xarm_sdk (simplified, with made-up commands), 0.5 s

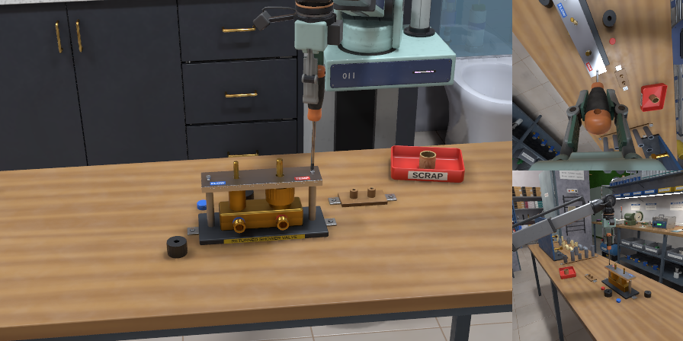R 830 -266 274, 0 0 -100, -93 36 0, 30. Base. Camera 2130 -461 798, -89 6 -46, 8 100 -2
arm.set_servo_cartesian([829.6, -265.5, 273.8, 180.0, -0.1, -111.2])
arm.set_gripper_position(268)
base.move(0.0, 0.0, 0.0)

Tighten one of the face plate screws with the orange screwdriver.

arm.set_servo_cartesian([829.3, -266.4, 268.7, 180.0, -0.1, -69.2])
arm.set_gripper_position(188)
base.move(0.0, 0.1, 0.0)
